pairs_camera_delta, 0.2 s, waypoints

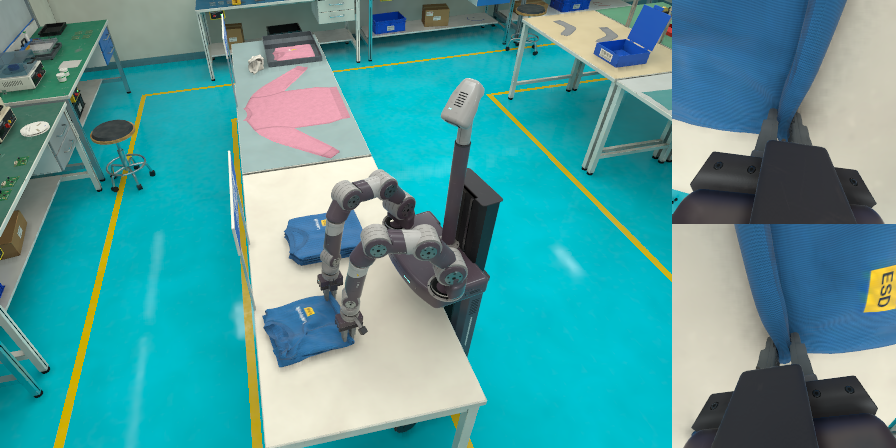R -26 299 1963, -2 77 64, -93 22 -29, 21. L 45 429 1809, -3 77 64, 93 -21 30, 20. Base. Camera 1536, -4 -75 -66

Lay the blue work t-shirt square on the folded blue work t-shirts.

R: position x=-2 y=+3 z=+2 rotation rx=+0.6 ry=+0.2 rz=-0.3 grip=-10 | L: position x=-3 y=+3 z=+1 rotation rx=+0.1 ry=+0.3 rz=-0.4 grip=-10
